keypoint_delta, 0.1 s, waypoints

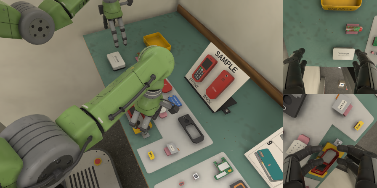R 8 575 332, -9 99 -8, -49 -12 -87, 32, tips 18 -24 131, 18 24 131, -18 24 131, -18 -24 131. L -122 499 727, 0 100 0, 41 0 -91, 126, tips 18 74 147, 18 -74 147, -18 -74 147, -18 74 147. Base. Camera 605, -1 79 62, 100 1 0

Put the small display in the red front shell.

R524501476472498503496500503t500499500i500500500m500500500r500500500 L500500500 B500500500
